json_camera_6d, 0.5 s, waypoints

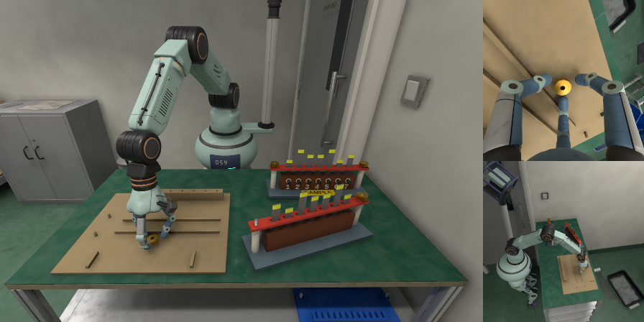R -242 205 600, 0 95 30, -86 15 -48, 43, tips 0 -30 147, 25 15 146, -26 15 147. Base. Camera 493, 0 -88 -47
{"arm": {"position": [-0.242, 0.205, 0.600], "rotation": [0.508, 0.264, -0.820, -0.862, 0.151, -0.485], "gripper": 0.043, "thumb": [0.000, -0.030, 0.147], "index": [0.025, 0.015, 0.146], "middle": [-0.026, 0.015, 0.147]}, "base": [0.000, 0.000, 0.000]}

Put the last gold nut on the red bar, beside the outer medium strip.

{"arm": {"position": [-0.242, 0.208, 0.603], "rotation": [0.507, 0.385, -0.771, -0.862, 0.223, -0.455], "gripper": 0.044, "thumb": [0.000, -0.030, 0.147], "index": [0.025, 0.015, 0.146], "middle": [-0.026, 0.015, 0.147]}, "base": [0.000, 0.000, 0.000]}
